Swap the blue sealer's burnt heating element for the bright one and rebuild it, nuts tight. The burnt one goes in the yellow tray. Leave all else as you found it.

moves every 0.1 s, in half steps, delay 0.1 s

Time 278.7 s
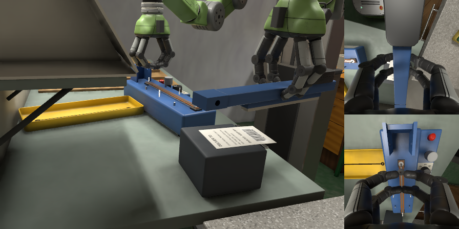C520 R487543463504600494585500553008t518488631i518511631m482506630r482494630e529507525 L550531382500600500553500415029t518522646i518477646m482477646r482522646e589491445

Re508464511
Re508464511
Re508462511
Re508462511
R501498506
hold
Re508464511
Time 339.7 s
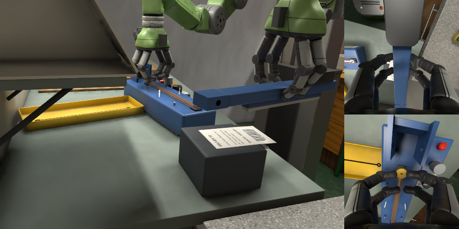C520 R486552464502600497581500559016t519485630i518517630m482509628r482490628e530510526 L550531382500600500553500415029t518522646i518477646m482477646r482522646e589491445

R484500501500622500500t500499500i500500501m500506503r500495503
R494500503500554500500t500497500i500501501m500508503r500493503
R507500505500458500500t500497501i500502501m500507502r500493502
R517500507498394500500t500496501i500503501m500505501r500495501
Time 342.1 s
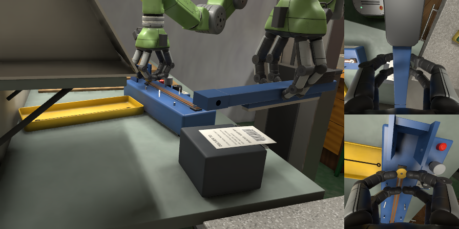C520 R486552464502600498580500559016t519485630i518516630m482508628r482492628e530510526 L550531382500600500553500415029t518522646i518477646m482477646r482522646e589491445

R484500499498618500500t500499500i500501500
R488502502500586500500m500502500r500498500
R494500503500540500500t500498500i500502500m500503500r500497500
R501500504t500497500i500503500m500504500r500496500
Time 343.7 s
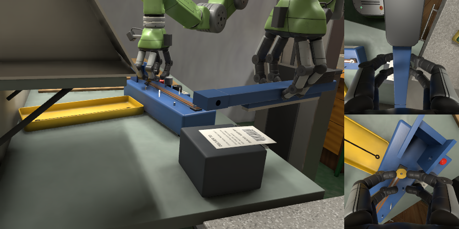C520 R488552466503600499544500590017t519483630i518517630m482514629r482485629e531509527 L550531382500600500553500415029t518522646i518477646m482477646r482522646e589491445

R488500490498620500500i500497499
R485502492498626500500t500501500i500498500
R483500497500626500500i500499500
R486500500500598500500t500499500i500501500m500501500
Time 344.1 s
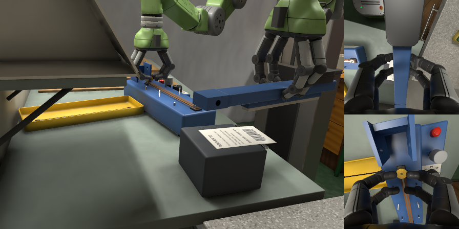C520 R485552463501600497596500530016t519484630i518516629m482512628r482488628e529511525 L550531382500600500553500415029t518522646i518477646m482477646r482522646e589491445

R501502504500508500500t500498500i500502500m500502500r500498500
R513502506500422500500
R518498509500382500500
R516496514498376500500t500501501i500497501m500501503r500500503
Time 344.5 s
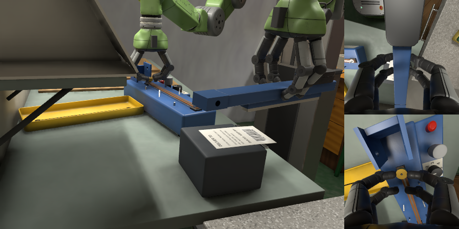C520 R485553463501600497593500538020t519482630i518518630m482514628r482486628e529511525 L550531382500600500553500415029t518522646i518477646m482477646r482522646e589491445

R515498518498376500500t500503500i500497500m500500502r500500502
R510500515500406500500t500505498i500495498m500496499r500503499
R501498504500494500500t500504498i500497498m500497498r500503498
R493500493500578498500t500505499i500496499m500497499r500503499
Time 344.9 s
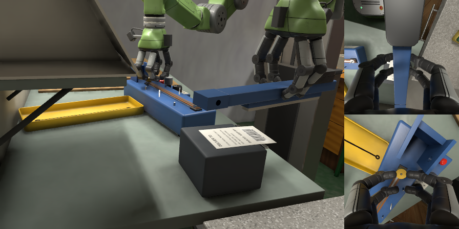C520 R488552466503600498544500590017t519484630i518516630m482513629r482487629e531509527 L550531382500600500553500415029t518522646i518477646m482477646r482522646e589491445

R488500490500618500500i500497499
R487500494500624500500t500502499i500498499
R486502498500626500500t500500499i500499500m500501500r500499500
R488502502500598500500t500498500i500500499r500498500
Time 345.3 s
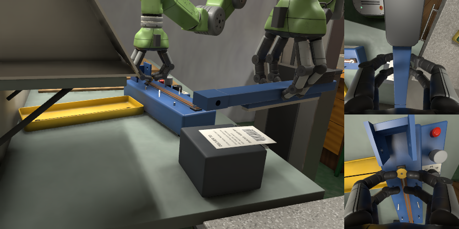C520 R485552463501600497596500530016t519485630i518517629m482511628r482489628e529511525 L550531382500600500553500415029t518522646i518477646m482477646r482522646e589491445

R501500504500508500500t500498500i500501500m500503500r500497500
R513500506498422500500t500498500i500502500m500503500r500497500
R518498509498382498500
R516498514500376500500t500503501i500498501m500501502r500499502
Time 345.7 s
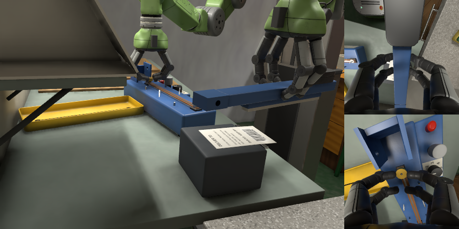C520 R485552464501600497593500537020t519482630i518518629m482514628r482486628e529512525 L550531382500600500553500415029t518522646i518477646m482477646r482522646e589491445

R513498516500374500500t500504501i500497501
R510500515500404500500t500501501i500496501
R503500504500494500500t500502499i500499499m500499499r500501499
R495500495500578500500t500503498i500496498m500496498r500504498
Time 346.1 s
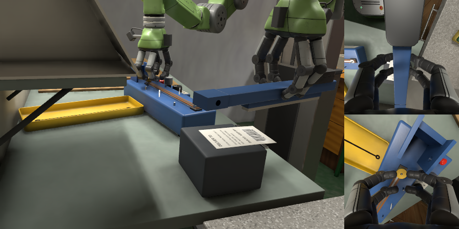C520 R488552466503600499544500590017t519484631i518517630m482514630r482485630e531509527 L550531382500600500553500415029t518522646i518477646m482477646r482522646e589491445

R488500490500618500500t500504498
R485500492500626500500t500503499i500498499m500498499r500502499
R484500499498622500500t500501500i500499500m500502501r500498501
R486500502498604500500t500499500i500500501m500504501r500496501
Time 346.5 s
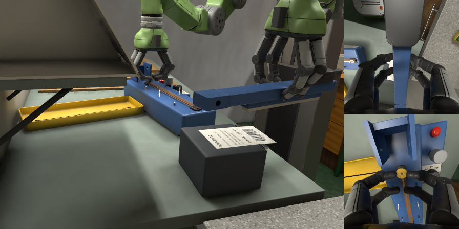C520 R485552463501600497595500530017t519484630i518517630m482511628r482489628e529511525 L550531382500600500553500415029t518522646i518477646m482477646r482522646e589491445

R492500503498562500500t500498500i500501500m500504501r500496501
Rt500497500i500502500m500504500r500496500
Rm500503500r500498500
R501500504
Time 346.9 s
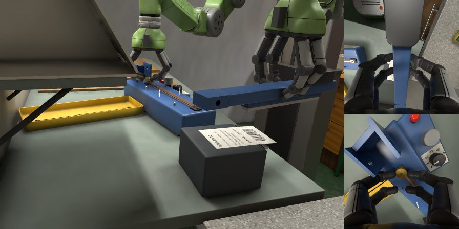C520 R484552463499600497600500492021t519482630i518518630m482516629r482484629e528512524 L550531382500600500553500415029t518522646i518477646m482477646r482522646e589491445

Ri500500501r500498500
R501498504500498500500m500502501r500498501
R505500505500466500500t500498500i500502500m500504501r500496501
R513506506500420500500i500502500
R517506507500390500500
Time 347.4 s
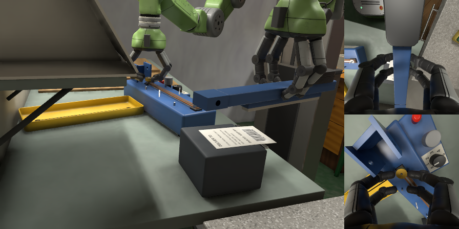C520 R484552463500600497600500501023t519480630i518519631m482518630r482482630e529512525 L550531382500600500553500415029t518522646i518477646m482477646r482522646e589491445

R518502509500384500500
R514498514500384500500
R513498516500384500500t500502500i500499500m500499500r500501500
R508498513500418500500t500506500i500495500m500495500r500505500
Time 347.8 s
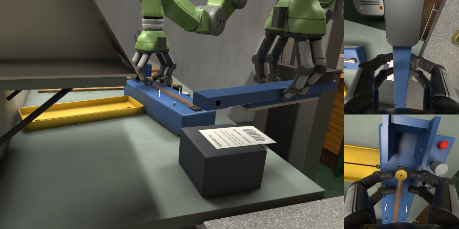C520 R487554465502600498569500573026t519479630i518521631m482521630r482480630e530511526 L550531382500600500553500415029t518522646i518477646m482477646r482522646e589491445

hold
R501498504500496500500i500495500m500495500r500505500
R500498502500508500500t500498500i500500499m500495500r500505500
R498498498500538500500t500500499i500497498m500498499r500502499
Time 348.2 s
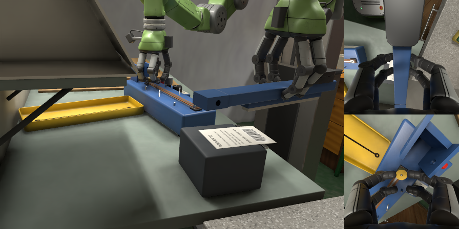C520 R488553466503600499539500592019t519483631i518518631m482516630r482484630e531510527 L550531382500600500553500415029t518522646i518477646m482477646r482522646e589491445

R495498493500578500500t500503498i500492496m500494497r500506497
R490498491498604500500t500507496i500487494m500491494r500509494
R487498492498612500500t500507496m500491495r500509495
R485498496500612500500t500509496i500486494m500492497r500507497
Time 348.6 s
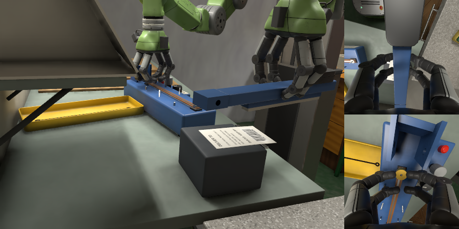C520 R487553464502600498576500565017t519483630i518516630m482510628r482490628e530511526 L550531382500600500553500415029t518522646i518477646m482477646r482522646e589491445

R484498499500612500500t500508497i500488495m500496499
R488498502500582500500t500504499i500494498m500499500r500501500
R494498503500538500500t500499500i500500499m500501500r500499500
Rt500498499i500501499m500502499r500498499
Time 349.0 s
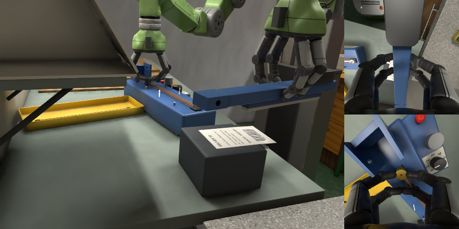C520 R484553463500600497600500497017t519483630i518516630m482506627r482494626e529513525 L550531382500600500553500415029t518522646i518477646m482477646r482522646e589491445

Rt500498499i500501499m500503499r500498499
Rt500498500i500502500m500503500r500497500
Rt500496500i500503500m500504501r500496501
Rt500497500i500503500
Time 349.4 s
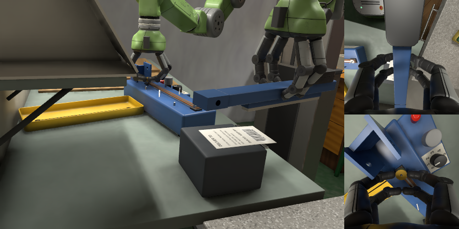C520 R484554463500600497600500493022t519480630i518519630m482510626r482491626e528513524 L550531382500600500553500415029t518522646i518477646m482477646r482522646e589491445

Rt500499500m500504501r500496501
Rt500501500i500501500m500507502r500493502
Rm500507503r500493503
Rm500506503r500494503
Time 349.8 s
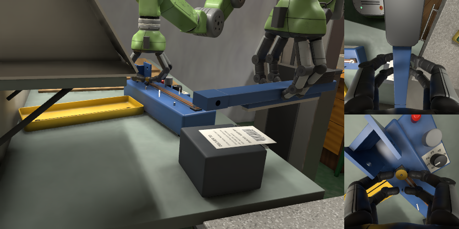C520 R483554463500600497600500493026t519479630i518521630m482514627r482486627e528513524 L550531382500600500553500415029t518522646i518477646m482477646r482522646e589491445

Rm500504502r500496502
R507498505500466500500
R513498506500420500500t500500501
R517498507498392500500
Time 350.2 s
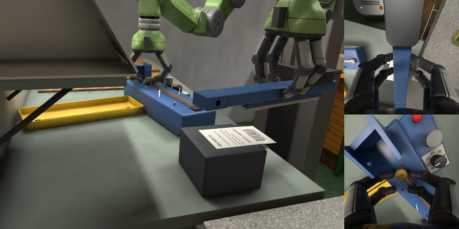C520 R484553463500600497600500502026t519479630i518521630m482520630r482480630e529512525 L550531382500600500553500415029t518522646i518477646m482477646r482522646e589491445

R516498510498386500500
R514500514500386500500
R513500516500386500500t500502500m500499501r500500501
R508498513500418500500t500506500i500496501m500496501r500504501
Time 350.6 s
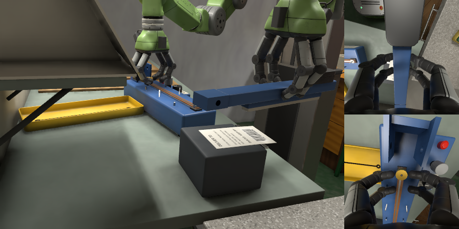C520 R487553465502600498569500572026t519479631i518521630m482520630r482480630e530511526 L550531382500600500553500415029t518522646i518477646m482477646r482522646e589491445

Rm500495500
R501498504500496500500i500495500m500495500r500505500
R501500504500506500500t500498500i500499500m500495500r500505500
R498498500500538500500t500501498i500496498m500497498r500503498
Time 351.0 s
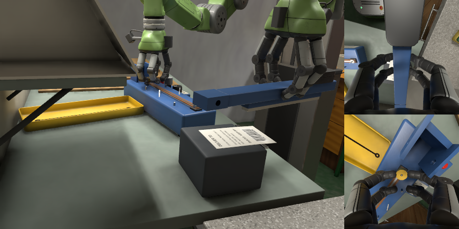C520 R488553466503600499539500592019t519483631i518518631m482516631r482484631e531510527 L550531382500600500553500415029t518522646i518477646m482477646r482522646e589491445

R495498495500578500500t500505496i500491495m500493495r500507495
R490498491500604500500t500509495i500487493m500490493r500510493
R487498492500612500500i500489494m500492495r500508495
R485498496498612500500t500509496i500488495m500494498r500506498
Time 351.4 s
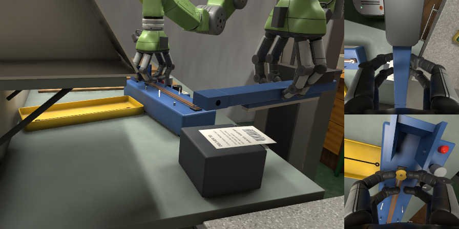C520 R486554464502600498582500557016t519483630i518516630m482507626r482493626e529511525 L550531382500600500553500415029t518522646i518477646m482477646r482522646e589491445

R484498499498612502500t500508497i500489496
R488498502500582500500t500503499i500495498m500499500r500502500
R494498503500538500500t500499500i500499500m500500499r500500499
Rt500498499i500501499m500501499r500499499
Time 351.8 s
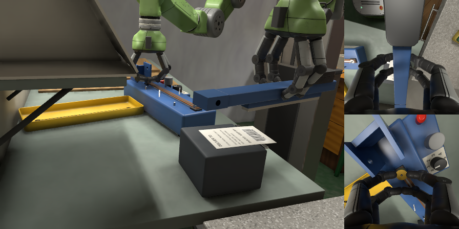C520 R484553463500600497600500497016t519484630i518516630m482506626r482493626e528513525 L550531382500600500553500415029t518522646i518477646m482477646r482522646e589491445

Rt500498499i500501499m500502499r500498499
R501498504500500500500t500497500i500502499m500503500r500497500
Rt500496500i500503500m500504500r500496500
Rt500498500i500503500
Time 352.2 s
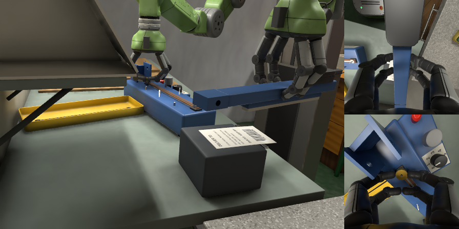C520 R483553463500600497600500493022t519481630i518519630m482509625r482491626e528513525 L550531382500600500553500415029t518522646i518477646m482477646r482522646e589491445

Ri500502500m500505501r500495501
Ri500500501m500507503r500493503
Rt500500501m500508504r500493504
Rr500494504
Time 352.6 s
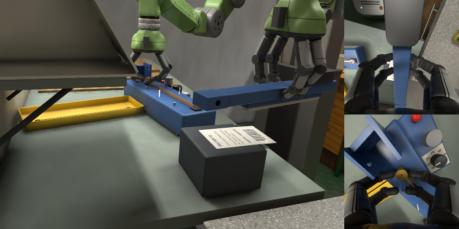C520 R483553463500600497600500493026t519479630i518521630m482515627r482485627e528513525 L550531382500600500553500415029t518522646i518477646m482477646r482522646e589491445

R503498504500498500500m500504502r500496502
R507498503500466500500
R513498504500422500500
R517500507500392500500m500501501
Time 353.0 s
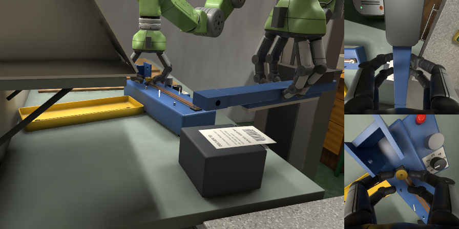C520 R484553463500600497600500510026t519479631i518520631m482520630r482480630e529512525 L550531382500600500553500415029t518522646i518477646m482477646r482522646e589491445

R518498511498386500500
R514498514500384500500
R511498516500384500500t500502500i500499500m500499500r500501500
R508498513500418500500t500506500i500495500m500495500r500504501
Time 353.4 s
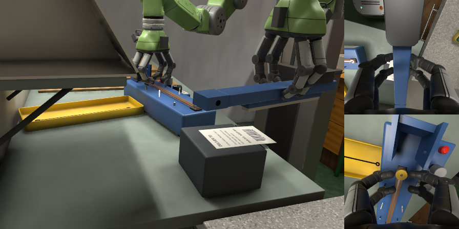C520 R487553465502600498561500579025t519479631i518520631m482521631r482480630e530511526 L550531382500600500553500415029t518522646i518477646m482477646r482522646e589491445

hold
R501498504500498500500i500495500m500495500r500505500
R500500502500508500500t500498499i500500499m500495500r500505500 Lt501467483i499546472m499546473r499454472
R498500498500538500500t500501498i500495497m500497498r500503498
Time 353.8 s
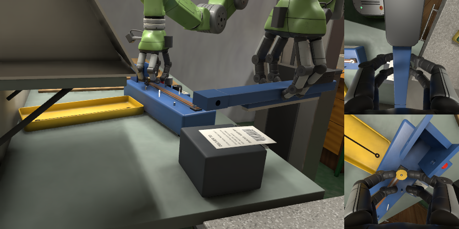C520 R488553466503600499540500592019t519483632i518518632m482516631r482484631e531510527 L550531382500600500553500415029t518522646i518477646m482477646r482522646e589491445

R495500495500578500500t500504497i500491495m500494496r500506496
R490498491498604500500t500508496i500487494m500491494r500510494
R487498492498610500500
R485498496500612500500t500509496i500487495m500493497r500507497
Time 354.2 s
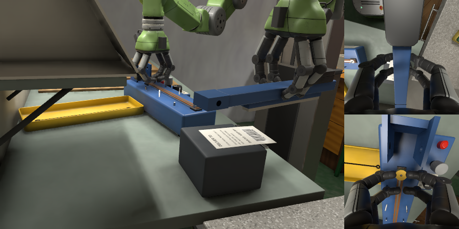C520 R486554464502600497583500556016t519483630i518516630m482508626r482492626e530511526 L550531382500600500553500415029t519522646i518477646m482477646r482522646e589491445

R484496499500612500500t500508497i500488495m500496499
R488498502500580500500t500504499i500494498m500499500r500501500
R496498503t500500499i500499499m500501500r500499500
Rt500498499i500500499m500502500r500498500
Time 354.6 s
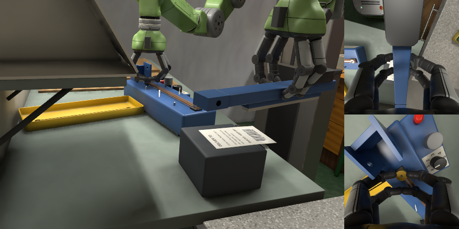C520 R484554464500600497600500495017t519484631i518516631m482507626r482493626e529513525 L550531382500600500553500415029t519522646i518477646m482477646r482522646e589491445

Rt500498499i500501499m500503499
R500498500500500500500t500497500i500502499m500503500r500497500
Rt500496501i500503499m500504500r500496500
Rt500497500
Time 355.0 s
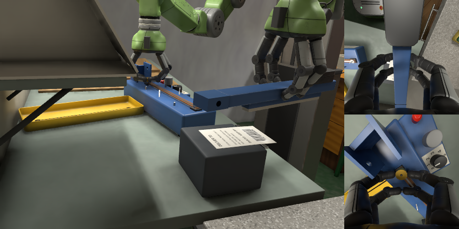C520 R484553463500600497600500495022t519480630i518519630m482510626r482491626e529513525 L550531382500600500553500415029t519522646i518477646m482477646r482522646e589491445

Rt500499499i500502500
Rt500501500i500500501m500506502r500494502
R501488504t499500500i500501501m500508503r500492503
R501468504m500508504r500492504
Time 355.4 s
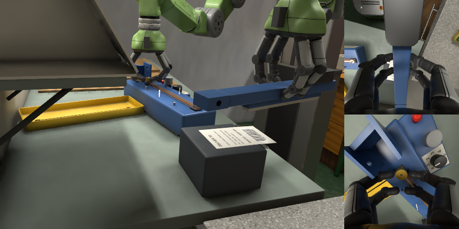C520 R484553463500600497600500495026t519479630i518521630m482514627r482486627e528513525 L550531382500600500553500415029t519522646i518477646m482477646r482522646e589491445

R501446504r500494502
R499428506
R493432521500498500500m500502501
R485450543500494500500
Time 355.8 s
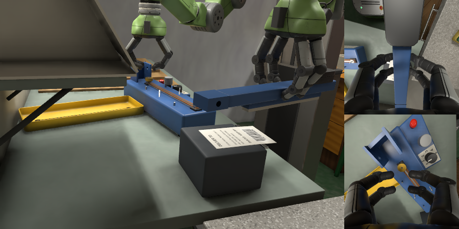C520 R483540464499600496600500495027t518478630i518521630m482521630r482479630e527506524 L550531382500600500553500415029t519522646i518477646m482477646r482522646e589491445

R473474571500490500500
R461490596498488498500
R453498611498486498500
R452500615500484500500
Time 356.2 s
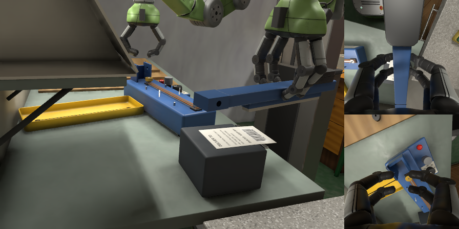C520 R477537479500600495600500502027t518478630i518521630m482522631r482479630e527505531 L550531382500600500553500415029t519522646i518477646m482477646r482522646e589491445

R452504615500484500500
R454514613500486500500
R453528611500486500500
R455540609500486500500
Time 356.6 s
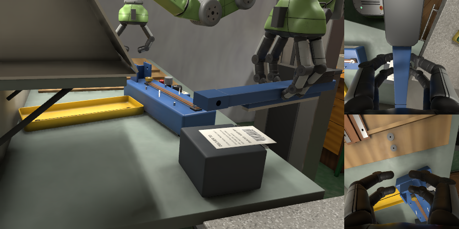C520 R467539502501600494599500513027t518478630i518521630m482522631r482479630e528505542 L550531382500600500553500415029t519522646i518477646m482477646r482522646e589491445

R455548609500486500500
R457550606498486500500
R457550606498486500500
R457550606500486500500
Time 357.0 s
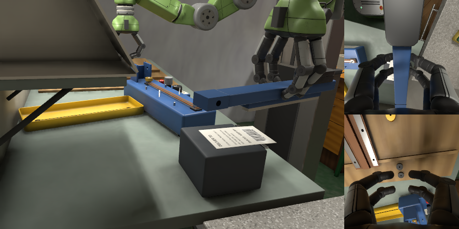C520 R456550527502600492597500525027t518478630i518521630m482522631r482479630e526510552 L550531382500600500553500415029t519522646i518477646m482477646r482522646e589491445

R459546598500488502500
R465540585500490502500
R476528565500492502500
R485518543
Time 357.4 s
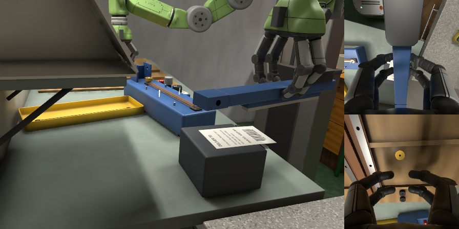C520 R449558543503600492595499532027t518478630i518521630m482522631r482479630e523511557 L550531382500600500553500415029t519522646i518477646m482477646r482522646e589491445

R493510521500498502500
R497502509
hold
hold
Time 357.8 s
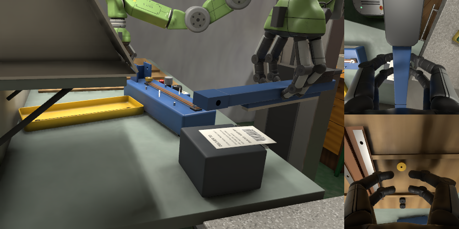C520 R447560547503600492594500533027t518478630i518521630m482522631r482479630e522512558 L550531382500600500553500415029t519522646i518477646m482477646r482522646e589491445

R502498502500500500500
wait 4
R502500500
R504500499
hold
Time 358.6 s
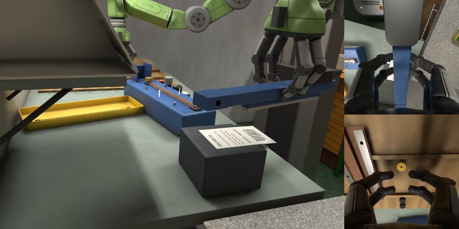C520 R447560547503600492594500533027t518478630i518521630m482522631r482479630e522512558 L550531382500600500553500415029t519522646i518477646m482477646r482522646e589491445

hold
hold
R502520502
R503538504
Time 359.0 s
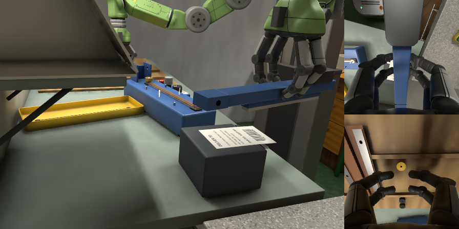C520 R448562547503600492594500533027t518478630i518521630m482522631r482479630e522512558 L550531382500600500553500415029t519522646i518477646m482477646r482522646e589491445

R503542504
R500530502t500503500i500498500m500497500r500502500
R502518502t500505500i500495500m500495500r500508500
R502506502m500495500r500504500
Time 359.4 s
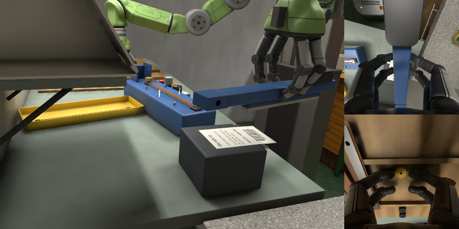C520 R448569547503600492594500533023t518481630i518520630m482520631r482481630e522515558 L550531382500600500553500415029t519522646i518477646m482477646r482522646e589491445

R502500502t500504500i500495500m500495500r500504500
Rt500498500i500500501m500495500r500504500
Rt500499500i500498499m500499499r500501500
R502498502t500501498i500494497m500496497r500504498
